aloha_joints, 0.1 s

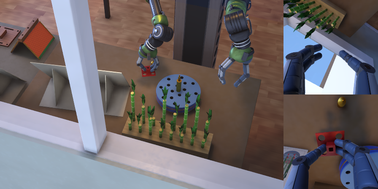R joints -36 -10 82 -40 -80 -73, 349 -112 81, 0 0 -100, -49 87 0, 17, tips 0 -17 145, 12 17 146, -12 17 146. L joints 10 5 115 -26 -101 -73, 561 324 381, 55 -12 -83, -34 87 -35, 40, tips 0 29 145, 12 -28 147, -12 -28 147. Torso joints 840. Base. Camera 1700 463 1602, -59 -27 -76, -39 92 -2
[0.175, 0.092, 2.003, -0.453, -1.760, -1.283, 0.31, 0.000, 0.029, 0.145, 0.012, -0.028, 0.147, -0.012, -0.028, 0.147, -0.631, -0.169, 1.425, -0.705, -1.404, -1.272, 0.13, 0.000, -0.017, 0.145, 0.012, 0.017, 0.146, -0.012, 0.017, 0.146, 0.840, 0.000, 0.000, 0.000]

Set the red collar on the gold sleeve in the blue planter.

[0.175, 0.093, 2.002, -0.453, -1.760, -1.282, 0.31, 0.000, 0.029, 0.146, 0.012, -0.027, 0.146, -0.012, -0.027, 0.146, -0.697, -0.129, 1.499, -0.710, -1.406, -1.449, 0.02, 0.000, -0.014, 0.144, 0.012, 0.014, 0.145, -0.012, 0.015, 0.146, 0.840, 0.000, 0.000, 0.000]
